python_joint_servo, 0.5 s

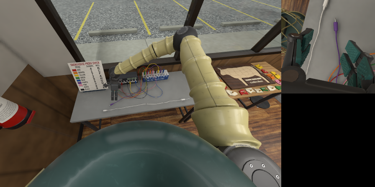R joints 98 9 58 98 -63 -49 -23, 602 180 128, -26 21 -94, 96 11 -24, 68. Torso joints 810. Base. Head -6 55. Camera 122 -7 827, 57 -6 -82, -10 -99 0
arm.servo_j([1.718, 0.161, 1.007, 1.703, -1.104, -0.861, -0.401])
arm.gripper.move(0.068)
torso.move(0.810)
base.move(0.000, 0.000, 0.000)
head.move(-0.100, 0.964)

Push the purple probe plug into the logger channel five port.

arm.servo_j([1.763, -0.069, 0.880, 1.682, -1.387, -0.840, -0.431])
arm.gripper.move(0.072)
head.move(-0.102, 0.963)
